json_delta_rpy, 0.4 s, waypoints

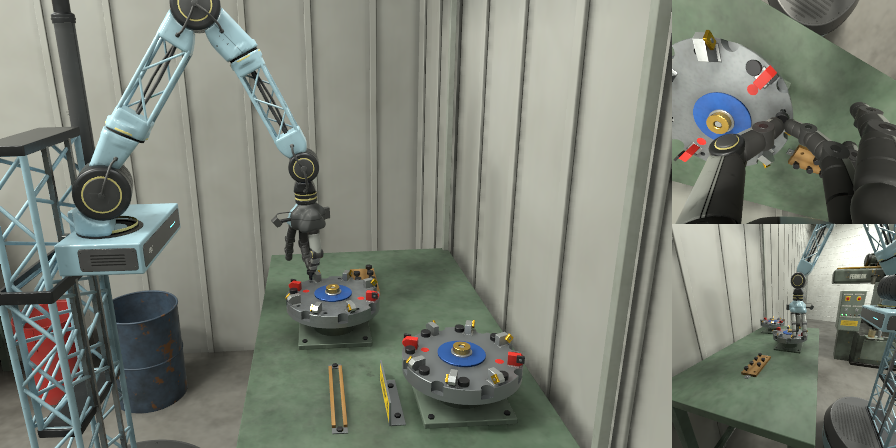R 564 86 1014, 2 0 -100, -40 91 -1, 0, tips 0 -12 176, 30 95 176, 0 10 178, -30 99 175. Base. Camera 631 -1371 1595, 0 95 -31, 100 -1 -3

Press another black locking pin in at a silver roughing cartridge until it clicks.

{"arm": {"position": {"x": 0.0, "y": 1.1, "z": -10.7}, "rotation": {"roll": 0.0, "pitch": -0.4, "yaw": 0.0}, "thumb": {"thumb_x": 0.0, "thumb_y": 16.2, "thumb_z": -8.1}, "index": {"index_x": 0.0, "index_y": 0.4, "index_z": -0.1}, "middle": {"middle_x": 0.0, "middle_y": -26.2, "middle_z": -13.7}, "ring": {"ring_x": 0.0, "ring_y": -0.4, "ring_z": 0.2}}}
